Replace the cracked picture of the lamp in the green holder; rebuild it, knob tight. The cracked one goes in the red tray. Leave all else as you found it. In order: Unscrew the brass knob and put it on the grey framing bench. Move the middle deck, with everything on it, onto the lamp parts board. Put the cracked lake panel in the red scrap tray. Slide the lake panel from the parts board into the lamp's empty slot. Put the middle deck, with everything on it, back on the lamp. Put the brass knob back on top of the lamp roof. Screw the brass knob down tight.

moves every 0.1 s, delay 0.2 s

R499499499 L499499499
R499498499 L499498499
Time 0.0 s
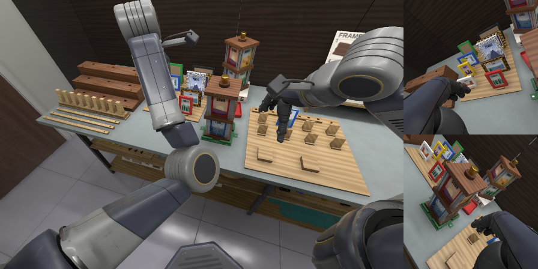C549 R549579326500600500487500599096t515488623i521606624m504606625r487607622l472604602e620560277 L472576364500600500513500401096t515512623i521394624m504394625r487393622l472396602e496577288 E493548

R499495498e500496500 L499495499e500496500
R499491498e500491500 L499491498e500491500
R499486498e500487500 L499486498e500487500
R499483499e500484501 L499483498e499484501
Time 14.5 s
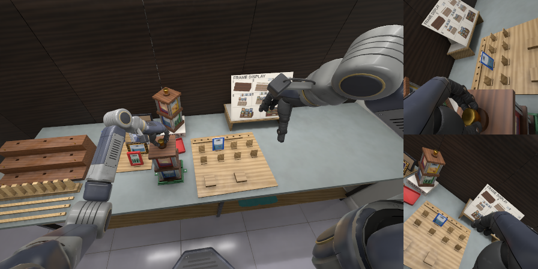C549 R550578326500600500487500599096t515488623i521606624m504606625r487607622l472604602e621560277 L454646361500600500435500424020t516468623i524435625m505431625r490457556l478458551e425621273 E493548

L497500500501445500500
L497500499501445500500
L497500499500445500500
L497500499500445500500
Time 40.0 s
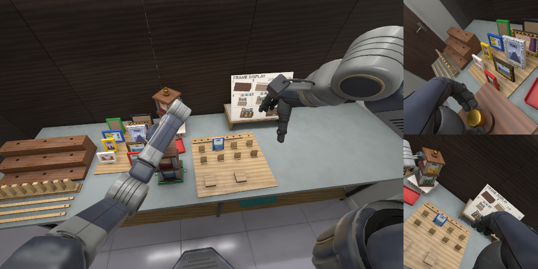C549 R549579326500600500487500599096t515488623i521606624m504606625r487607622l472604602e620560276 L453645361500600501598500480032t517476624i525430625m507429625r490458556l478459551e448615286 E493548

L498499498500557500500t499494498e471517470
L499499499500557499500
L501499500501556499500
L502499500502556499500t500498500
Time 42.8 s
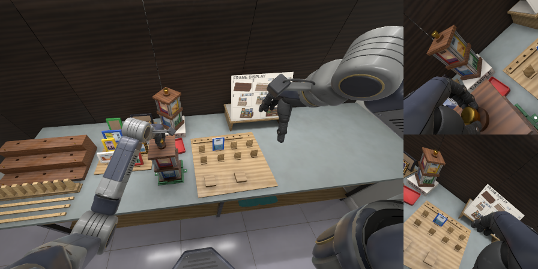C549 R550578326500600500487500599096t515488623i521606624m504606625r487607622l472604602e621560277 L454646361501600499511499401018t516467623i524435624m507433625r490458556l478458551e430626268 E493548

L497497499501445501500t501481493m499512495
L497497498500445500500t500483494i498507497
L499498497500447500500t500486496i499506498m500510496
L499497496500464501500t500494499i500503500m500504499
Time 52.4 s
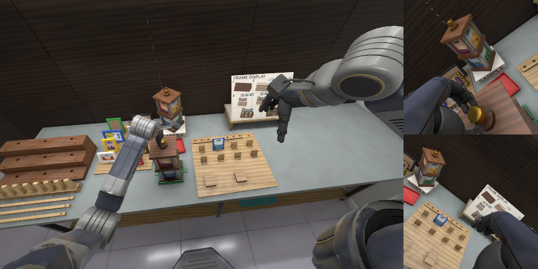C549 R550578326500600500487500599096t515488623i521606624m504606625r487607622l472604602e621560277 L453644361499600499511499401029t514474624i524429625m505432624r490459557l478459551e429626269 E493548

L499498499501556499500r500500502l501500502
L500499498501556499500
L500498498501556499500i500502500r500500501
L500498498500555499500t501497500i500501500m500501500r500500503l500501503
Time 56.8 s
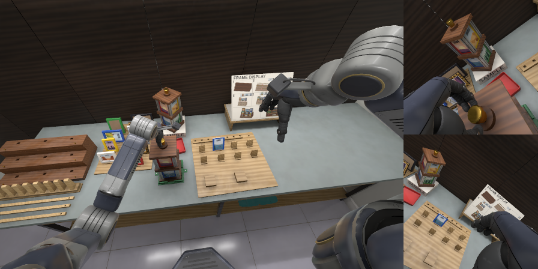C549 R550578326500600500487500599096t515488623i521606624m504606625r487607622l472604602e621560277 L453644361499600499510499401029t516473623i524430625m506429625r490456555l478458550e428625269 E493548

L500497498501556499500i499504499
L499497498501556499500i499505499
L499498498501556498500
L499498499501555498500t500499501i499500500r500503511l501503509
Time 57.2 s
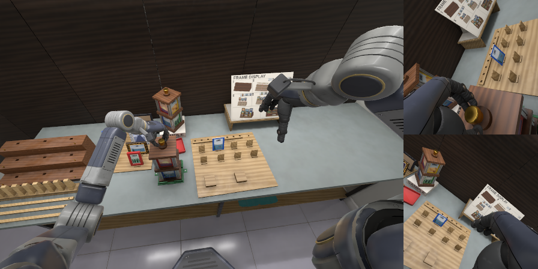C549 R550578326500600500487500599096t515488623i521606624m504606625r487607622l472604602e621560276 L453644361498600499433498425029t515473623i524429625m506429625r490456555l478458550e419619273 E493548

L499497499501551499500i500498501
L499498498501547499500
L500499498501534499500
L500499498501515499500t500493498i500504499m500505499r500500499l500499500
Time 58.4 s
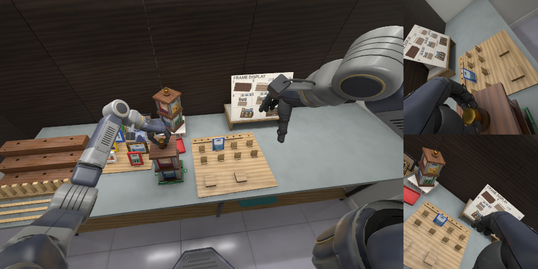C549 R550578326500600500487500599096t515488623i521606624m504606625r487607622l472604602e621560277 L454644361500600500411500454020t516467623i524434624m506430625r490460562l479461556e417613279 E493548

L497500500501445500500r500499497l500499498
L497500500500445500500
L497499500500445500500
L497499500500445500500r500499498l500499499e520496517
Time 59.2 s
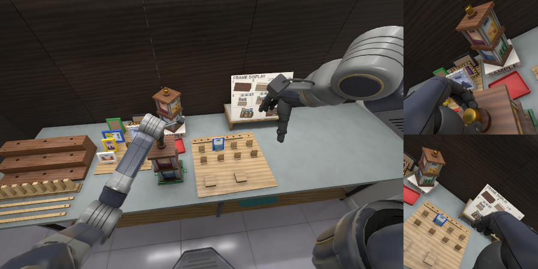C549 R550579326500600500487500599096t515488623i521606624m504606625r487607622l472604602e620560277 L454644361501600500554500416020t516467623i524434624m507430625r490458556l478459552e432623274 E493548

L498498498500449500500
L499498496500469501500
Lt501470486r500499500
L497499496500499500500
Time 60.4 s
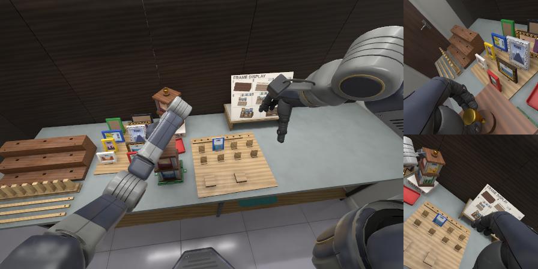C549 R549579325500600500487500599096t515488623i521606624m504606625r487607622l472604602e620560276 L453642360499600501600501491020t515468623i524434624m506430625r490457556l478458551e448612289 E493548

Lt501479492i499508498m500515494
Lt502476491i499510497m500516494
Lt502473489m499517493
Lt502474489
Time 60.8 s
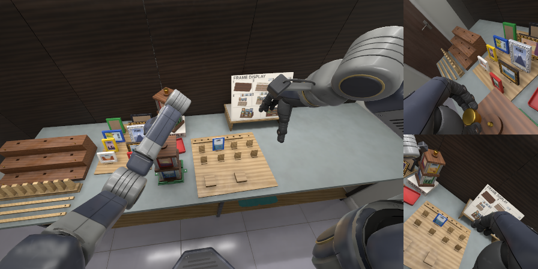C549 R550578326500600500487500599096t515488623i521606624m504606625r487607622l472604602e621560276 L453636361500600500600500491021t514468623i524434625m506430625r490457556l478458551e448610291 E493548

L497500499500501500500i498510497
L491503500500502500500
L484507501500504500500t503473489
L477511502500506500500i498511497e483506494
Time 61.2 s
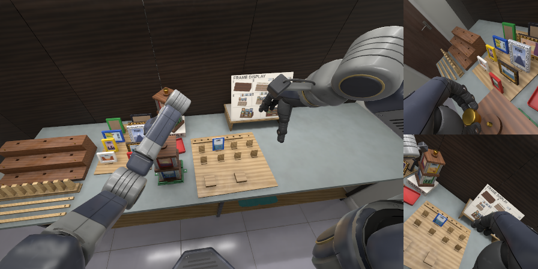C549 R550579326500600500487500599096t515488623i521606624m504606625r487607622l472604602e621560276 L453636361500600500600500491020t514468623i524435625m506431625r490457556l478458551e448610291 E493548

L471515503500507500500e477507492
L466519502501508500500e475510488
L461522500501510500500e474512483
L459524498500512500500e472513479
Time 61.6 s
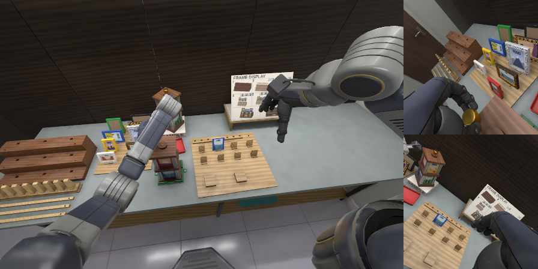C549 R550579326500600500487500599096t515488623i521606624m504606625r487607622l472604602e621560276 L444641362500600500598500483020t514468623i523435625m505431625r490457556l478458551e441612288 E493548

L458526495500513500500t503474490i499510496e472514476
L457528491500514500500e473515471
L458529488500514500500e476514468
L461530485501515500500e480513466
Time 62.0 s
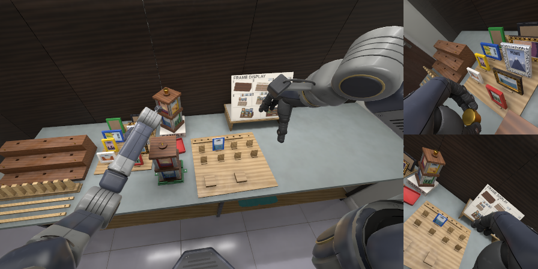C549 R550578326500600500487500599096t515488623i521606624m504606625r487607622l472604602e621560276 L426652362500600500594500466020t514468623i523435625m505431625r490457556l478458551e429618279 E493548

L465530483501515500500t503473489i499511497e483513465
L469528481500515500500e487512466
L474527480500515500500e491510467
L478525479500514500500e494508469
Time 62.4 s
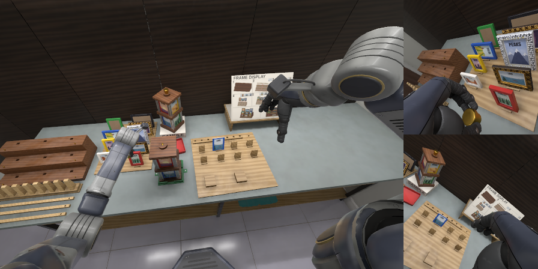C549 R550579326500600500487500599096t515488623i521606624m504606625r487607622l472604602e621560276 L409666356500600500584500445020t515468623i524435624m505431625r490457556l478458551e420625263 E493548

L483523480500513500500e497507471
L487520481501512500500e499506475
L491517482500511500500t503474490i498509497e500505478
L494513485500510500500e500503483
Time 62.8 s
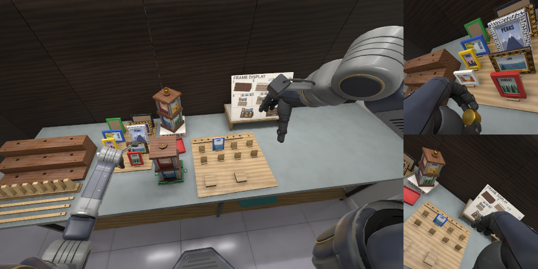C549 R550578326500600500487500599096t515488623i521606624m504606625r487607622l472604602e621560277 L400677348500600500570500428020t515468623i524435624m505431625r490457556l478458551e417629249 E493548

L496510488500509500500e499502487
L497507490500507500500e499501490
L499504493500505500500e499500494
L500501496t503475490
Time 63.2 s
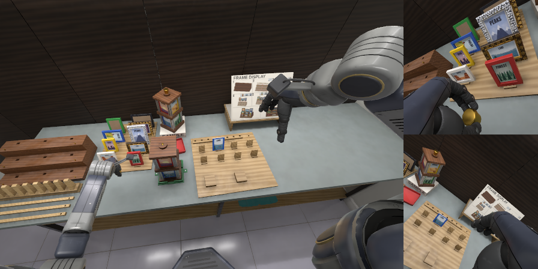C549 R550578326500600500487500599096t515488623i521606624m504606625r487607622l472604602e621560277 L396684342500600500557500418020t515468624i524435624m505431625r490457556l478458551e417631241 E493548

hold
hold
L499503499
L499522499
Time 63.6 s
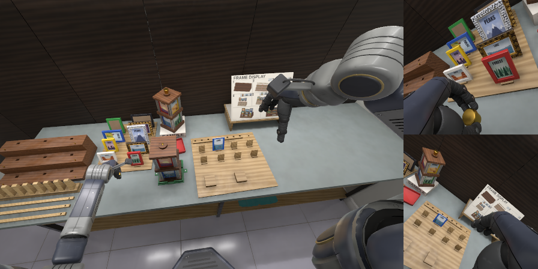C549 R550578326500600500487500599096t515488623i521606624m504606625r487607622l472604602e621560277 L396685340500600500554500416020t515468624i524435624m505431625r490457556l478458551e417631239 E493548

L500541499501500500500
L501547499
L500544499
L500538499
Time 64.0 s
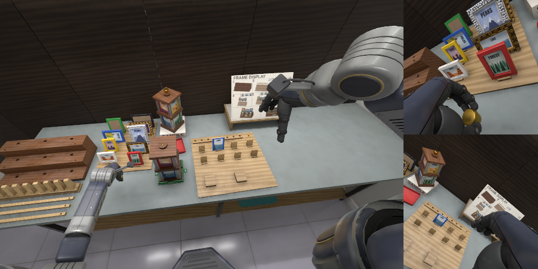C549 R550578326500600500487500599096t515488623i521606624m504606625r487607622l472604602e621560277 L396695340500600500554500416020t515468624i524435624m505431625r490457556l478458551e418631240 E493548

L500530499
L500520499
L500511499
hold
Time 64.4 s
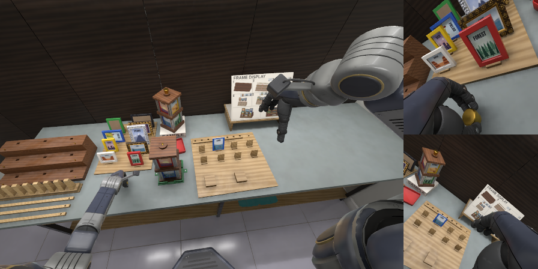C549 R550578326500600500487500599096t515488623i521606624m504606625r487607622l472604602e621560277 L396712340500600500554500416020t515468624i524435624m505431625r490457556l478458551e419631245 E493548

hold
hold
hold
L500501498t502487496i499505499m500509497
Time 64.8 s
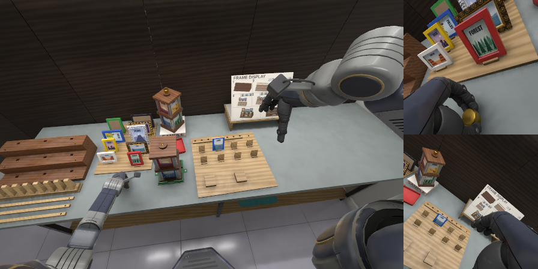C549 R550578326500600500487500599096t515488623i521606624m504606625r487607622l472604602e621560277 L396715340500600501554501416020t515468624i524435624m505431625r490457556l478458551e419630247 E493548

Lt500499500i500500501m500501500
Lt500501500i500498500m500499500
Lt500503500i500498500m500497500
Lt500503500i500497500m500497500
Lt500510500i500492500m500493500r500501502l500501501
Li500491500r501504504l501503503
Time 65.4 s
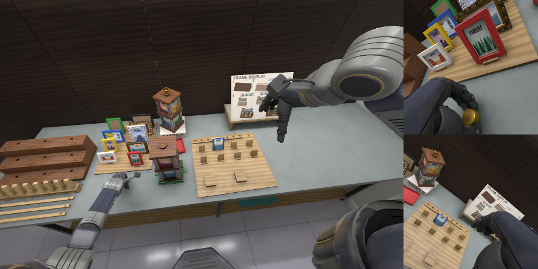C549 R550579326500600500487500599096t515488623i521606624m504606625r487607622l472604602e621560277 L396715340500600501554501416025t515470624i524433625m505428625r490457556l478458551e419631247 E493548

Li500495500m501498500r500501505l500501504
Lm501502500r500501503l501502504
Lm501503500r500499505l501501506
L500494500t500501501e495498499
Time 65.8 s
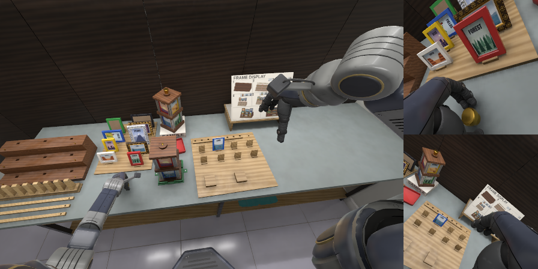C549 R550578326500600500487500599096t515488623i521606624m504606625r487607622l472604602e621560277 L396715340500600500554500416041t515479624i524425625m505422625r490460559l478460553e420631247 E493548

L500484499
L500478496t500509501i500491501m500492500r500500502
L501476490t500517500i500483501m500483500
L502475484t500525500i500476500m500476500r500501501
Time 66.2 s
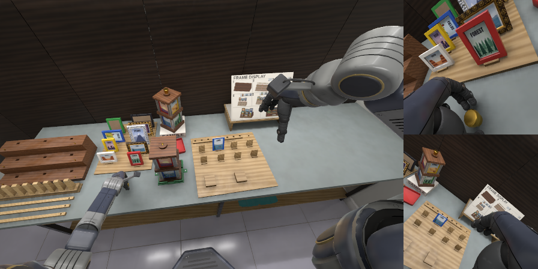C549 R550578326500600500487500599096t515488623i521606624m504606625r487607622l472604602e621560277 L396712340500600501554501416041t515481625i524425625m506425625r490459564l479461559e418630245 E493548

L503475477t500524498i499479499m500476500r500501501
L503480480
L501490490i500493498
hold
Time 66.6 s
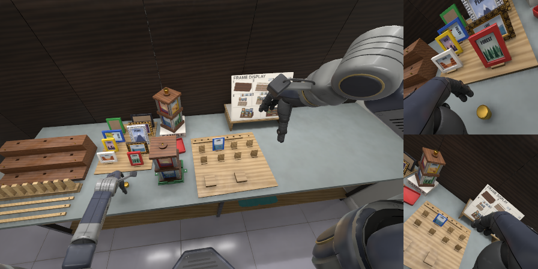C549 R550578326500600500487500599096t515488623i521606624m504606625r487607622l472604602e621560277 L397701334500600501554501416089t515505625i524401626m507402626r490459566l479461559e424634235 E493548

hold
hold
Li500496499
hold
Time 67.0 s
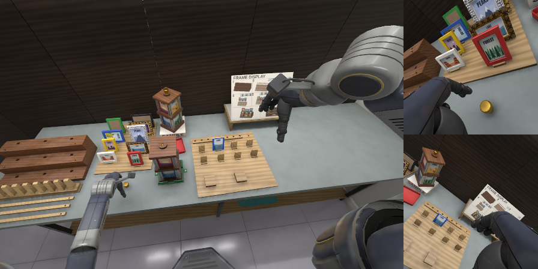C549 R550578326500600500487500599096t515488623i521606624m504606625r487607622l472604602e621560277 L397699331500600500554501416096t515512623i524398625m507394626r490460566l479461559e426635233 E493548

hold
hold
hold
hold
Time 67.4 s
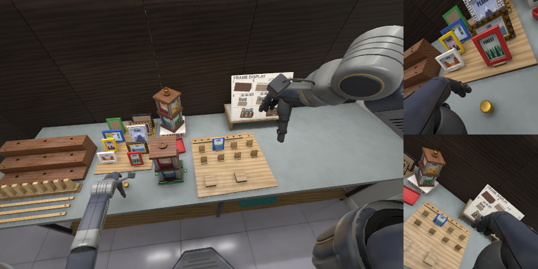C549 R550578326500600500487500599096t515488623i521606624m504606625r487607622l472604602e621560277 L397699331500600500554500416096t515512623i524394624m507394626r490460566l479461559e426635233 E493548

hold
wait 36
L500499499
R500501499
R500504499e500504501 L500499499e496503500
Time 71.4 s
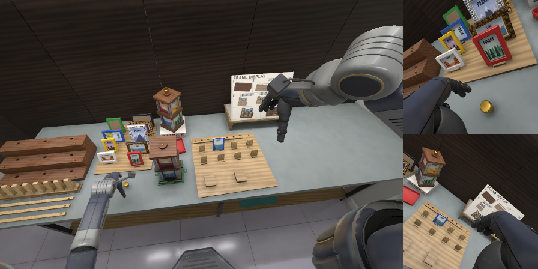C549 R550578326500600500487500599096t515488623i521606624m504606625r487607622l472604602e621560277 L397699331500600500554500416096t515512623i524394624m507394626r490460566l479461559e426635233 E493548

R500508498e500508501 Le497508499
R500511498e500512501 L500499499e499512499
R500513499e500514501 Le499514499
R500515499e500516501 Le499517499
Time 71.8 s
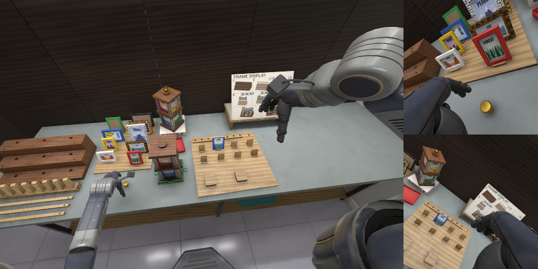C549 R550579326500600500487500599096t515488623i521606624m504606625r487607622l472604602e621560277 L397696331500600500554500416096t515512623i524394624m507394626r490460566l479461559e426634232 E493548

R500517498e500518501 Le498518499
R500519498e500519501 Le497519500
R499519499e500520501 Le497519500
R499518499e499519501 Le496518501
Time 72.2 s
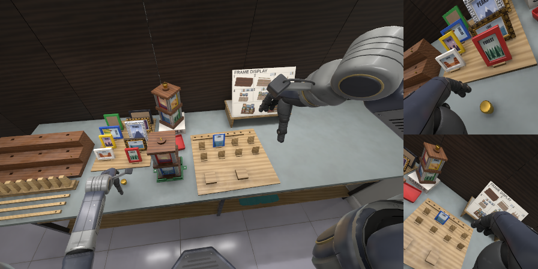C549 R550579326500600500487500599096t515488623i521606624m504606625r487607622l472604602e621559277 L397689331500600501554501416096t515512623i524394624m507394626r490460566l479461559e426633231 E493548

R500517499e500518501 Le495517501
R500516498e500516500 Le496515501
R500513498e500514500 Le496512502
R500510498e500511501 L500500499e496509502
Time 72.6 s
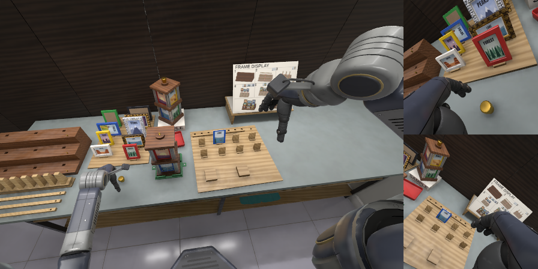C549 R550578326500600500487500599096t515488623i521606624m504606625r487607622l472604602e621559277 L397680331500600500554501416096t515512623i524394624m507394626r490460566l479461559e425633231 E493548

R500507499 Le497507501
R500504499
hold
hold
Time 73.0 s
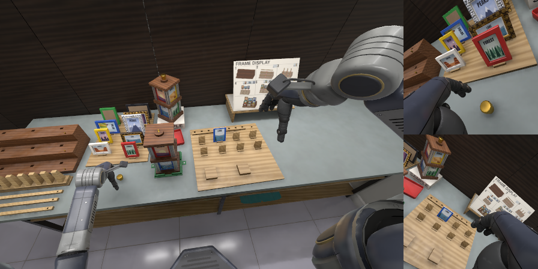C549 R550578326500600500487500599096t515488623i521606624m504606625r487607622l472604602e621560277 L397676331500600501554501416096t515512623i524394624m507394626r490460566l479461559e424633232 E493548

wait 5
Lt501502499i500498499m500499499
Lt501508497i499491496m499495497r499499505l500500502
Lt498515492i498484491m499488493r498489531l500499518
Lt499520487i498481486m498480486r494453548l496477542
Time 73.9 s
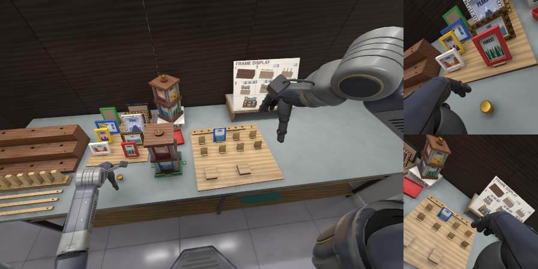C549 R550579326500600500487500599096t515488623i521606624m504606625r487607622l472604602e621561277 L397676331500600500554500416096t515512623i524393624m507394625r490460566l479461559e424634232 E493548

Lt499517487i498485487m498485489r497422537l492435537
Li499490490m499490491r499425511l488419509
Lt501505495m499493495l491436485
Lr502483493l498470480
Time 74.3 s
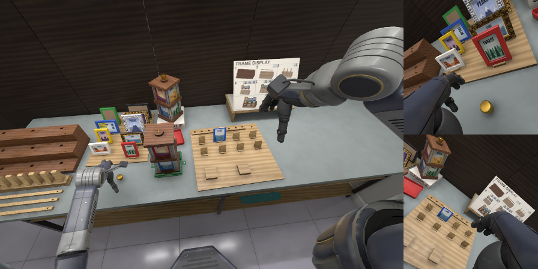C549 R550579326500600500487500599096t515488623i521606624m504606625r487607622l472604602e621561277 L397676331500600500554500416096t514534610i521373610m504375612r486403617l473422606e424634232 E493548

Lm500497498r501490495
Rt500499499i500502499 Ll502497496
Rt500492497i500509496m500505498r500502499 Lr500496497
Rt498485492i500517490m500512493r500509495l499505497
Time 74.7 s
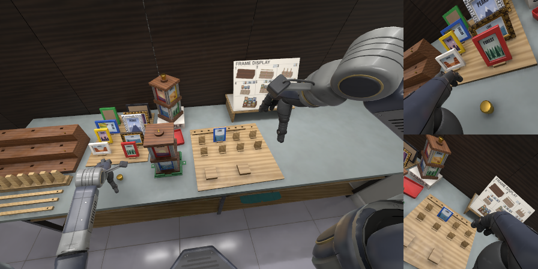C549 R550579326500600500487500599096t515488623i521606624m504606625r487607622l472604602e621561277 L397676331500600500554500416096t515536607i521370607m504370609r488372606l469376585e424634232 E493548

Rt499480487i500522484m500520486r500516490l499511492
Rt500483487m500515488r500518488l498518484
Ri500510490m500510491r500512491l499514487
Ri500505495m500507495r500507494
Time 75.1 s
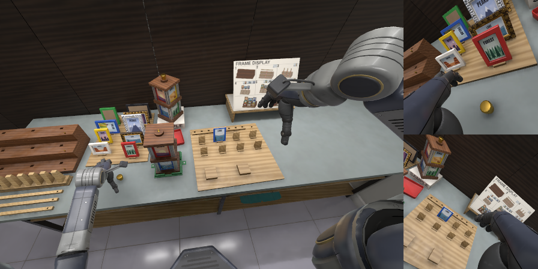C549 R550579326500600500487500599096t514472614i521623615m504621616r487618615l471612597e621561277 L397676331500600500554500416096t515537607i521370607m504370608r488369604l469375583e424634232 E493548

Rt501498497r500506495l499504495
Rt500501500i500499501m500501500r500502498l500501499 Lt500499500i500501501m500501501r500501501l501500501
R491508503500500502500t500505505i500494505m500494505r500494504l501496505 L507495504501503496500t500495505i500505505m500505505r500505504l502503505
R477522510499500505500t500505505r500494505 L518488512503507491500
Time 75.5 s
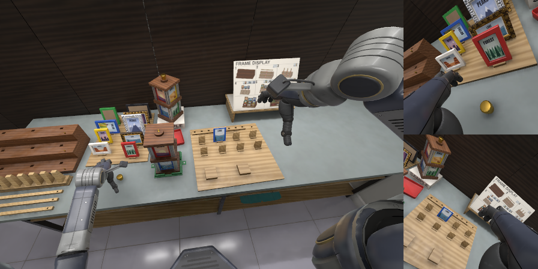C549 R550579326500600500487500599096t515464607i521630607m504630609r487629606l470623586e621561277 L397676331500600500554500416096t515537607i521370607m504370608r488369604l469375583e424634232 E493548

R468531515499500508500t500505505i500494505m500494505r500495504 L524483517504508488500i500505504m500505504r500504504l501504505
R466533517499500508500t500504503i500496503r500498502l501499501 L526482519504509487500t500497502i500505504m500505503r500504504l501502503
R466532516499500508500e486519520 L526482519504509487500t500497502r500504503l501503503
R467532516500500508500t500501500i500498501m500498500 L527482518505509487500t500497502
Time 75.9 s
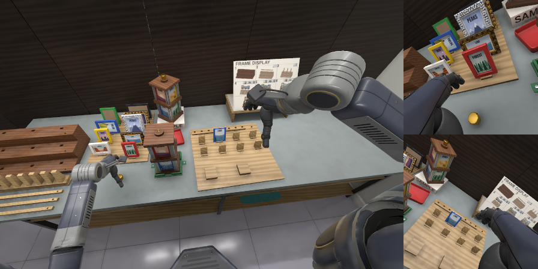C549 R539589331491600498487501599096t515469612i521623613m504623615r487624611l471619591e618566283 L406671338514599504545497411096t515532611i521376612m504375613r488374609l471379588e420632234 E493548

R467533515500500508500t500507503i500494503m500496501 L526481517505509487500t500499501
R467533515500500508500t500501500i500499500m500499500 L526482518505509487500t500491505i500506503m500504502
R467532516500500509500t500505503i500497502m500498501 L526483519505509487500t500499500i500502501m500501500
R467533517500500509500t500510505i500495502m500497501e481525511 L527483519504509487500t500492504i500505502m500503501
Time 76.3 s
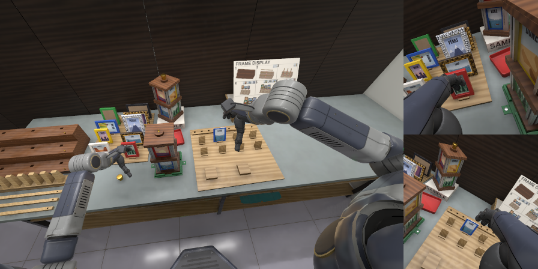C549 R524604338480598496487501599096t515474614i521618616m504620616r487623612l471619591e611575291 L418663346533594507531496405096t515529614i521379614m504378615r488378611l471382591e414629240 E493548

R467533517499500508500t500512506i500493503 L527482518504509487500t500504497i500497498m500498499
R467533517499500508500t500495497i500504498m500503499 L526482518505509487500t500503498e492490520
R467533516500500508500 L519487513504507491500
R468533516500500508500 L508494505502503496500m500499500
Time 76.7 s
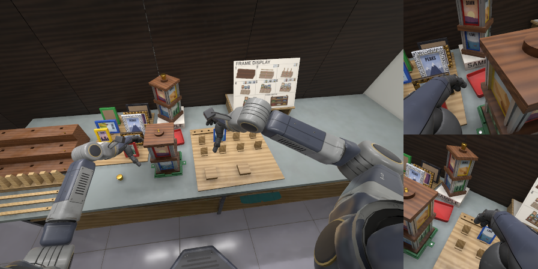C549 R509618346468595494486502599096t515484620i521613618m504617617r487623612l471619591e603586296 L431655355552585506516497401096t515524615i521382615m504380616r488378611l471382591e410625247 E493548

R468533516500500509500e477523505 Lt500502499
R467533516500501509500e476521505
R467533517500501508500
R468533517499500508500
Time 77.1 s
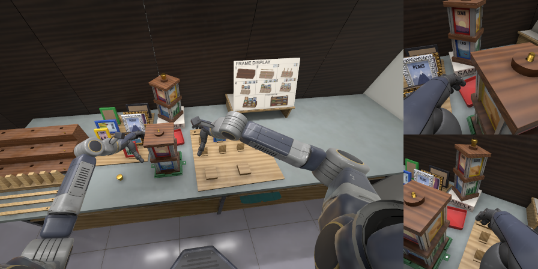C549 R494633353457590493485501599096t515473614i521621615m504622615r487623612l471619591e593597299 L435652358557582506512499401096t514527614i521379614m504378615r488378611l471382591e409623251 E493548

R468533517499500508500
R468533517500501509500e470513505
R477524513500501507500e478508504
R491510506
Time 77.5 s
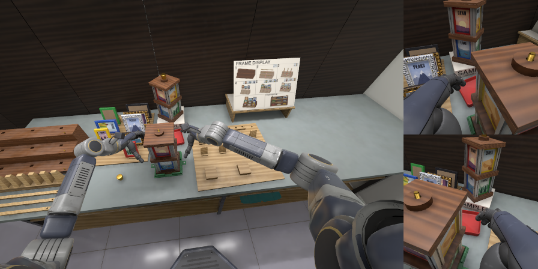C549 R478648360447584490484502599096t515472614i521621615m504622615r487623612l471619591e581605301 L435652358557582506512499401096t514528614i521379614m504378615r488378611l471382591e409623251 E493548

R500500501501501501500
hold
hold
hold
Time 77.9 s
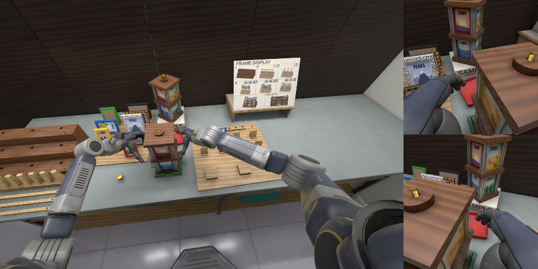C549 R474652363443582491485501599096t515472614i521621615m504622615r487623612l471619591e576607302 L435652357557582506512499401096t514528614i521379614m504378615r488378611l471382591e409624251 E493548

hold
L501500500
hold
hold
R500500499 L502500499
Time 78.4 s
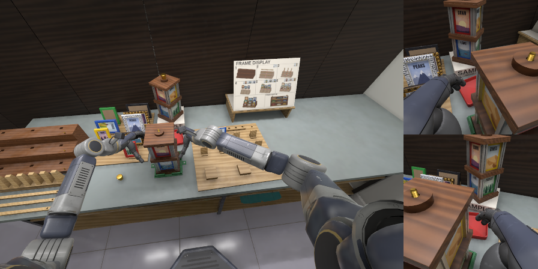C549 R474652363443582491485501599096t515472614i521621615m504622615r487623612l471619591e576607301 L435652358557582506512499401096t514528614i521379614m504378615r488378611l471382591e409623251 E493548

R495507499 L508507500
R490515499 L513514501
R489517499 L513516502500499500500
R491514499 L511514502
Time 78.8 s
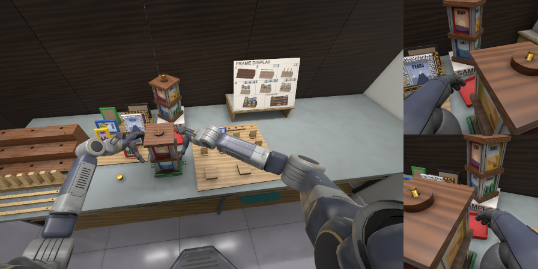C549 R473653363443582491485501599096t515472614i521621615m504622615r487623612l471619591e574608302 L436654358557582506512499401096t514528614i521379614m504378615r488378611l471382591e410624251 E493548

R493510498 L509510500
R495508498 L507508499
R496507498 L507507499
R495506498 L506507499
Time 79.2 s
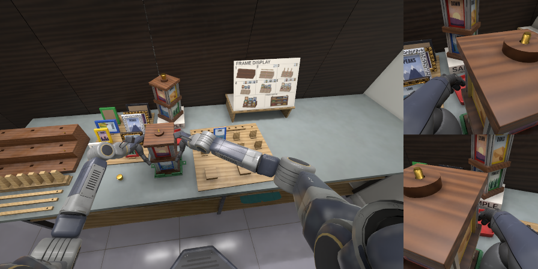C549 R469660363443582491485501599096t515472614i521621615m504622615r487623612l471619591e570610301 L441660359557582506512499401096t514528614i521379614m504378615r488378611l471382591e413626251 E493548

R497504497 L504504498
R500501496 L502501497
L501499497
Lt501500500i500501501
